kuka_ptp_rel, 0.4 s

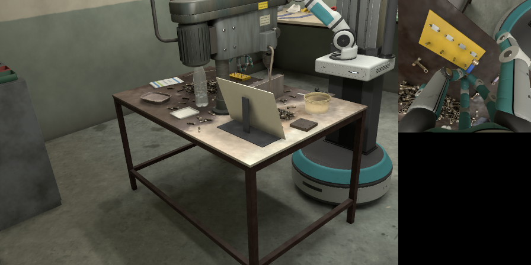R joints 61 37 87 0 56 -129, 348 -527 73, 0 0 -100, 38 93 0, 6, tips 0 -11 147, 89 -29 145, 7 10 147, -6 9 146, -89 -29 145. Torso joints 514. Base. Camera 1956 1125 728, -54 -73 -42, -77 63 -9

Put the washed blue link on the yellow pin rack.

PTP_REL {A1 -2.12, A2 4.11, A3 -2.93, A4 -5.99, A5 2.42, A6 5.43}
GRIP(0.0)
